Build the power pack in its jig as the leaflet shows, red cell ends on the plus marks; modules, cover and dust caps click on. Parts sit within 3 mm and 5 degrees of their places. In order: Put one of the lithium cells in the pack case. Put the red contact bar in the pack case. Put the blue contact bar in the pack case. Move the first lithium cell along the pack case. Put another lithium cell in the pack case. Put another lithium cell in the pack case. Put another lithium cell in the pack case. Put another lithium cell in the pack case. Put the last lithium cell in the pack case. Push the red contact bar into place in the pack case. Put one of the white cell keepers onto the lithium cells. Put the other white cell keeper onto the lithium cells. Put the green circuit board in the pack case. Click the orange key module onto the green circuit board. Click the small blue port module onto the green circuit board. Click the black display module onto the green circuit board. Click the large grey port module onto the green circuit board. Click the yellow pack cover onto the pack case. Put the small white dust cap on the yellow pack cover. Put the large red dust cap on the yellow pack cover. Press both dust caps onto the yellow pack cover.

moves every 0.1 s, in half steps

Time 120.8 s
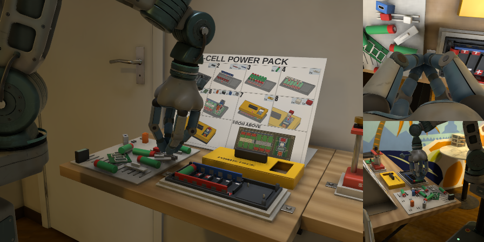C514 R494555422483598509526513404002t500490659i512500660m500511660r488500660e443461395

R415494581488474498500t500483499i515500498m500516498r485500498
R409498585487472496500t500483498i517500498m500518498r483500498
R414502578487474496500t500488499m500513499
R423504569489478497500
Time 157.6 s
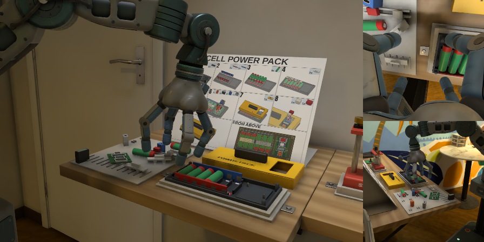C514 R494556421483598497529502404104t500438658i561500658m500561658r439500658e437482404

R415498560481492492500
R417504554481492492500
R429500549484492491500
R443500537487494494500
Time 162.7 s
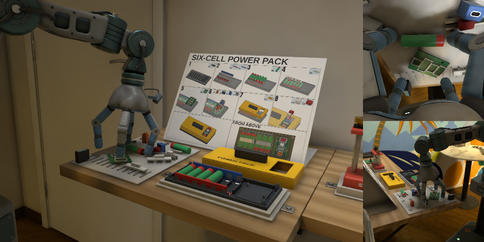C514 R463564444487598484506485401115t500429657i564500657m500563657r437500657e414485416

R498502501
R498498501t500496500
R498490501t500499500
R500476500t500504500
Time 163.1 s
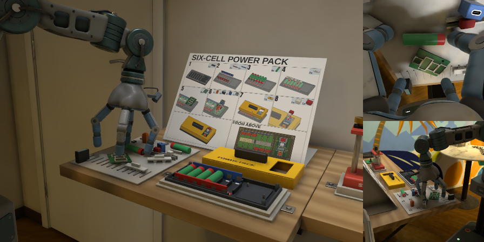C514 R463563445487598484506485401120t500425657i564500657m500564657r436500657e414484416

R502466499t500509500
R500476500t500509500
hold
hold
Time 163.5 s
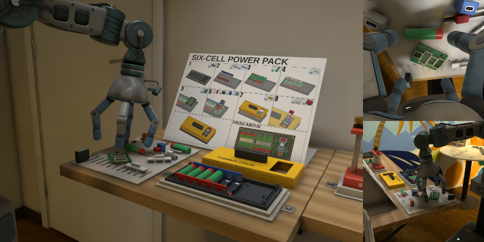C514 R463559445487598484506484401111t500434657i564500657m500564657r436500657e413482416

hold
R502490501501490498500
R503480503502476499500t500507500i494500500m500494500r506500500
R504482507505462497500t500513500i488500500m500488500r512500500
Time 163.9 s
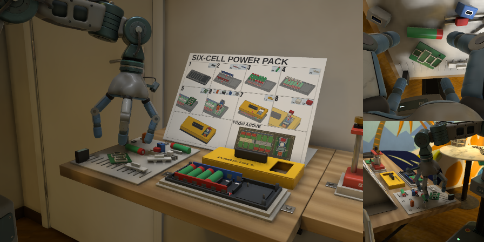C514 R463556445490598484518486403103t500439657i561500657m500561657r439500657e413479417

R506490508507450498500t500513500i488500500m500488500r512500500
R507494511507438498500t500512500i488500500m500488500r512500500
R509496511509432497500t500512500i488500500m500488500r512500500
R509498511509430497500t500511500i488500500m500488500r512500500
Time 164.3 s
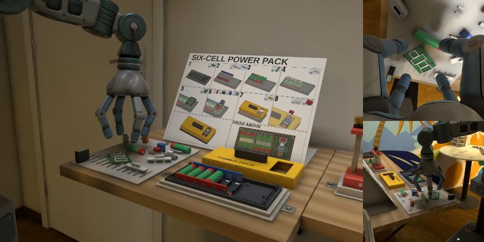C514 R465555447499599487559490420071t500455657i546500658m500546658r454500657e410475416

R507498511511428499500t500511500i488500500m500488500r512500500
R509500511510428501500t500511500i488500500m500488500r512500500
R509500511510430503500t500511500i488500500m500488500r512500500
R510500509510434503500t500503499i494500498m500494498r506500498e504500487
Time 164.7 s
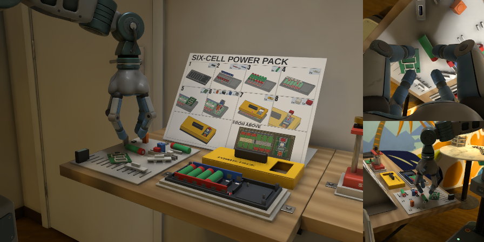C514 R467555450503600494592495460043t500469657i532500658m500532657r468500657e409473413

R508502509507438504500t500510496i482500493m500483493r517500493e507502492
R508504509507446504500t500503499i494500498m500495498r505500498e511506493
R508506509505454504500t500508498i488500496m500488496r512500496
R505512504503466503500t500495503i507500504m500507504r493500504
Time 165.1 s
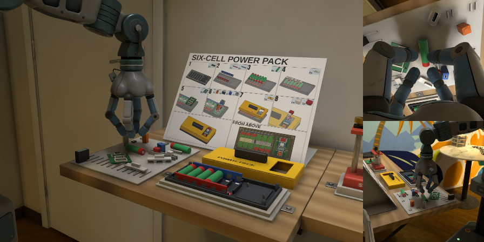C514 R469556452501600499600499497026t500476655i520500653m500521653r479500653e411474412

R503516503503476503500t500501500i497500500m500497500r503500500
R504512501501488502500t500495503i509500504m500509504r491500504
Rt500497501m500506502r494500502
R500500500500500500500i507500502
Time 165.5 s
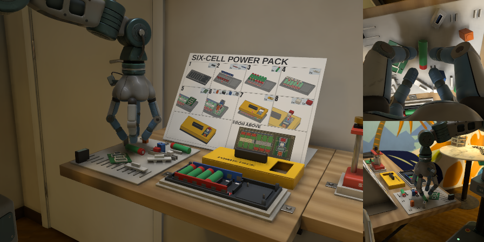C514 R469558452500600500600500505037t500471657i527500657m500527657r473500657e412475412

hold
R498502499
R498520499500498500500
R498540499500494500500
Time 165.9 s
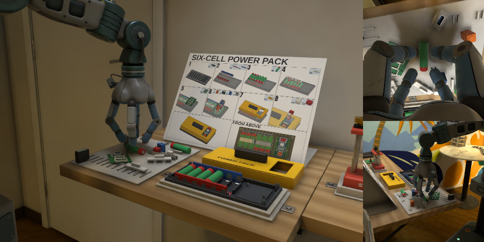C514 R469560452500600500600500506040t500470657i530500658m500530657r470500657e412475412

R500544500
R500534500
R500518500
hold
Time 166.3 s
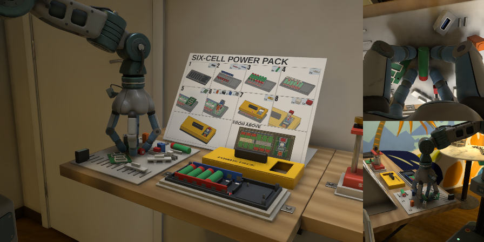C514 R469567452500600500600500508040t500470657i530500657m500530657r470500657e414477413

R500504500
Rt500504500i495500500m500496500r504500500
hold
Rt500505500m500496500r504500500
Rt500505500i495500500m500496500r504500500
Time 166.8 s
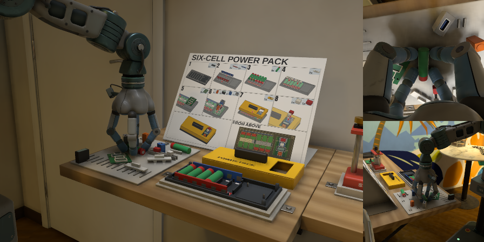C514 R469567452500600500600500508034t500473657i528500658m500526657r473500657e414477413

Rt500505500i495500500m500496500r504500500
Rt500505500i494500499m500495500r504500500
Rt500499500i493500499m500501500r499500500
Rt500502499i495500498m500497499r502500499
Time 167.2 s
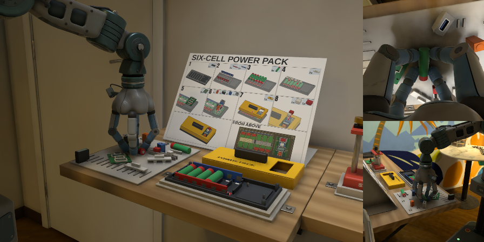C514 R469567452500600501600500508028t500477658i526500658m500524658r476500658e414477413

Rt500505498i492500497m500492497r508500497
Rt500509496i487500494m500486494r513500494
Rt500509496i485500493m500485493r514500494
Ri486500494
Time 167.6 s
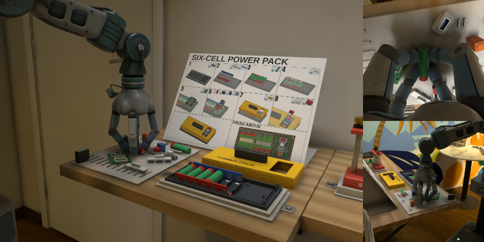C514 R469567452500600500600500508024t500479657i524500657m500523657r478500657e414477413

hold
Ri487500495
hold
R501502498
R501498498
R501494498
R501490498
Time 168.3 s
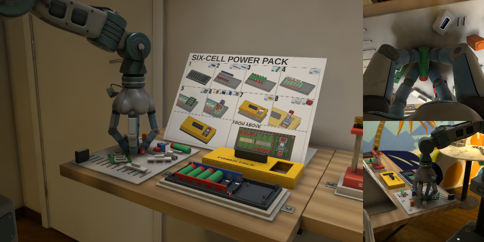C514 R469567452500600500600500508024t500479657i524500657m500523657r478500657e414477413

R500488500
R500490500
hold
hold
hold
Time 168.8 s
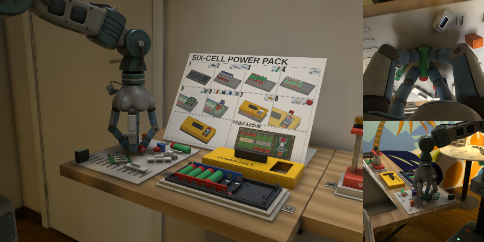C514 R469565452500600500600500508024t500479657i524500657m500523657r478500657e413476413

R506484495500504500500
R514470488499510502500
R530466471497522503500
R547472456494534505500
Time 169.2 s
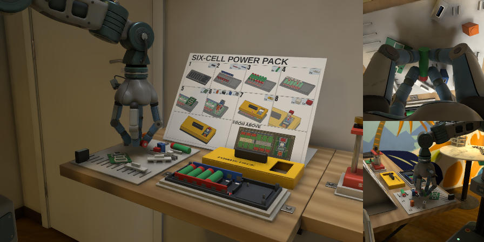C514 R472560449499600499600501500024t500479657i524500657m500523657r478500657e415475412

R566482441494546506500
R578490428495556511500
R585498421495560511500e576524483
R585500419495562511500
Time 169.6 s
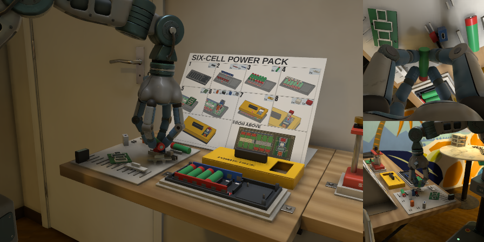C514 R488557435491600497592507462024t500479657i524500657m500523657r478500657e428477409

R585500419497562511500
R587502420498562512500
R585502421499560510500
R580500424501558511500i488500495m499486494
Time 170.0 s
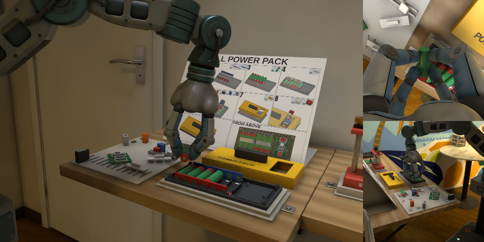C514 R505557418482598500565512425024t500479657i524500657m500523657r478500657e448481403

R571502430503554509500m499486494
R563506436504548507500m499486494
R549508448505538506500m499486494
R541512460505532506500m498486494
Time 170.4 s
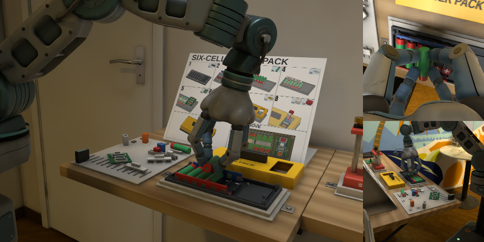C514 R519558405478597509535516408024t500479657i524500657m500523657r478500657e465479391

R529518473503522505500m498486494
R518520482501514502500m498486494
R506514494m498486494
Rm498486494
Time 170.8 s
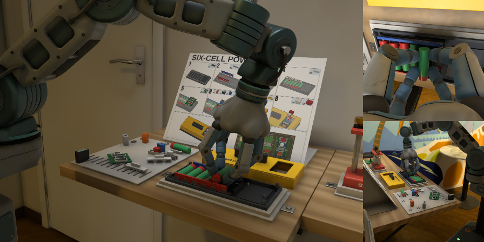C514 R523562401477596512523518404024t500479657i524500657m500523657r478500657e471480387

Rm498486494
R500498500m498486493
R500500500m498486493
R502506501501500502500m498486493
R502514501503500505500t500506497i491500496m499490495r509500496
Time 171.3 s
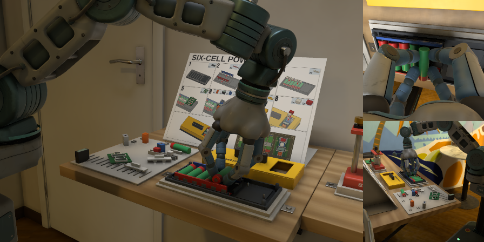C514 R523562401477596513523518404024t500479657i524500657m500523657r478500657e472480387

R501510498503502505500t500502499i497500499m499496499r503500499
Rt500499500i501500500m500502501r499500500
Rt500497500i503500500m500504501r497500500
hold
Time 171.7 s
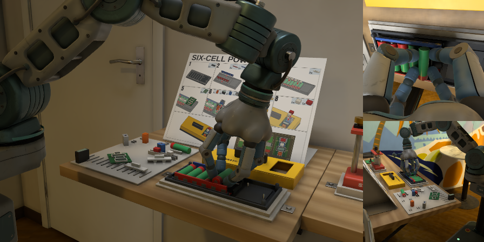C514 R524563401475596514522519404027t500477657i526500658m500523657r475500657e474481386

hold
hold
R500500500i501500500m500505501r501500500
R502496499
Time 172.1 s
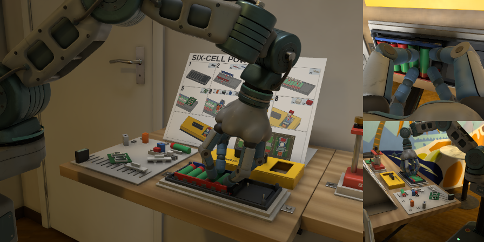C514 R523563401475596514522520404027t500476657i527500657m500523656r475500657e474481385

R502496499m500505501
Rt500499500m500501501
Rt500498500i499500500r499500500
Rm500499500r498500500
R499496502t500499501
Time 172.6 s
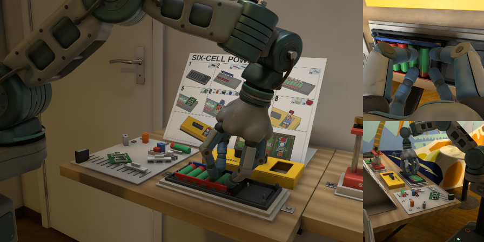C514 R524563401474596514522520404034t500474657i527500657m500527658r475500657e475480385

R496482507498500499500
R488468517496500499500t500493500i507500500m500506500r493500500
R473464540490504497500t500481500i519500500m500518500r481500500
R459470565484506497500t500471500i529500500m500529500r471500500
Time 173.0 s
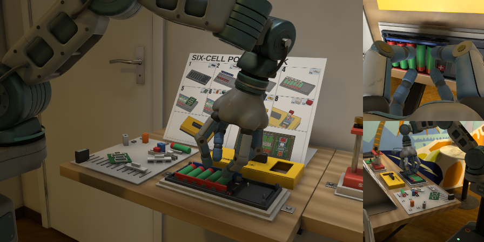C514 R521557404476596511521516404049t500466657i534500657m500533658r467500657e470477388

R447482584480508496500t500471500i530500500m500531500r470500500e433500576
R443492591478508497500r479500500
R442498595476510497500
R441498597476510497500t500497500
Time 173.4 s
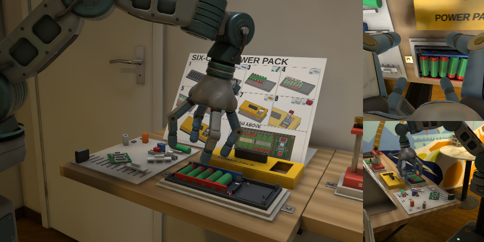C514 R510555423478598498515501401106t500437658i562500658m500563658r438500657e456478404

R442500595476508497500i502500500
R445500590478506497500
R451502579480506498500
R460502563482506499500
